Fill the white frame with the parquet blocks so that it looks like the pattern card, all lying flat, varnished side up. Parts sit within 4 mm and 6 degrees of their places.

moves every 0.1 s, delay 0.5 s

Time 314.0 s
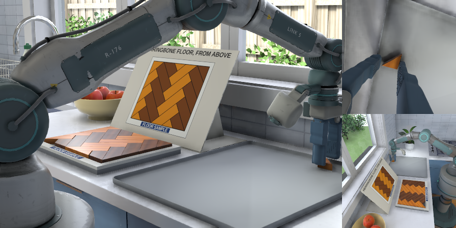C511 R589589544500600500425500433043e510495500

hold
R499498499
hold
hold
hold
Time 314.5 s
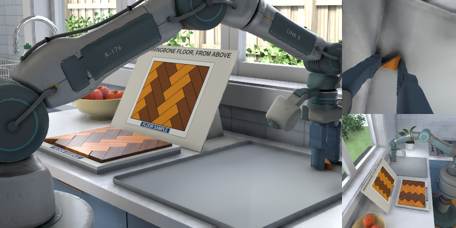C511 R589590544500600500425500433043e510495499

R499499499500500500491
hold
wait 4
R499493500500500500496
R499483500
R495475501
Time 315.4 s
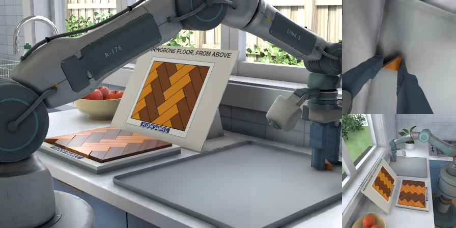C511 R589590544500600500425500433038e510495499

R488474502
R475479506500504500500
R459486512500509500500
R447491516500514500500
R442495517499518500500
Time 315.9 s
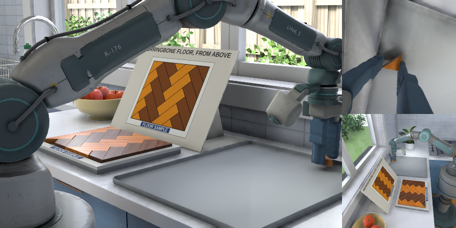C511 R588585544500600500425500433037e509492499

R441497517499521501500
R442499517500523501500
R444498516500524501500
R445498515500525501500
R446498515500526501500
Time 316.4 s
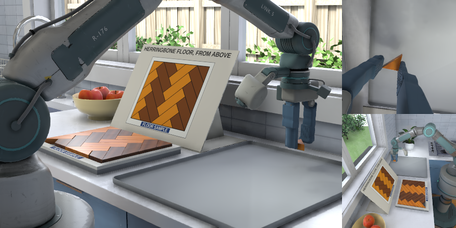C511 R571578549501600500416501445037e499480500

R447499515501527501500
R448498514501527501500
R449498514500528501500
R449498514500528500500
R450499514500528500500
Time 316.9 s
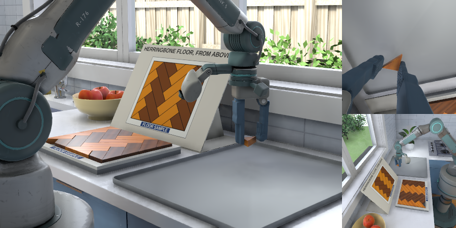C511 R542578558501600499401501485038e483467502

R450498514501528500500
R450498514501527501500
R450498514500527501500
R450499514500527501500
R450499514500527500500
